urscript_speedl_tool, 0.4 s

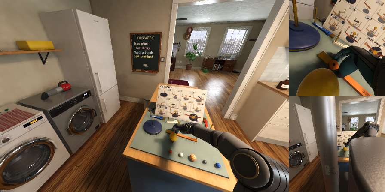R 229 607 517, -30 95 7, 23 0 97, 42, tips 13 12 105, 20 67 106, 5 67 105. Base. Head 17 29. Camera 1495, 0 48 88, 100 0 0

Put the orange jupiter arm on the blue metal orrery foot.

speedl(in_tool([0.000, 0.000, 0.000, 0.00, 0.00, 0.00]), a=5)
rq_move(191)
set_thumb([0.000, 0.030, 0.000])
set_index([0.000, -0.031, 0.000])
set_middle([0.000, -0.031, 0.000])
set_base([0.000, 0.000, 0.000])
set_head([0.00, 0.00])
